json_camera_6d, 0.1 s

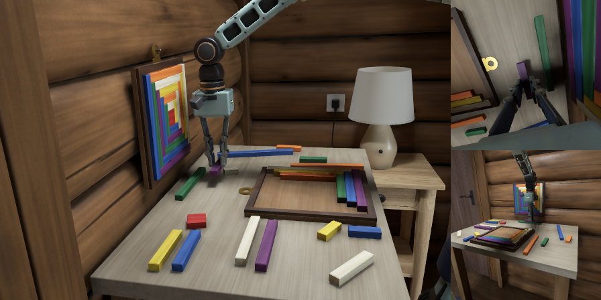R -21 22 1048, 6 95 30, -97 -1 23, 19. Base. Camera 403, -5 -95 -30
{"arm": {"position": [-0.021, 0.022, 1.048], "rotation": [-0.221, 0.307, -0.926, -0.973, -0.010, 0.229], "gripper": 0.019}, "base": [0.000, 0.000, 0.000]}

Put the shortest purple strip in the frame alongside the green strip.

{"arm": {"position": [0.023, 0.018, 1.025], "rotation": [-0.222, 0.303, -0.927, -0.969, 0.037, 0.244], "gripper": 0.013}, "base": [0.000, 0.000, 0.000]}
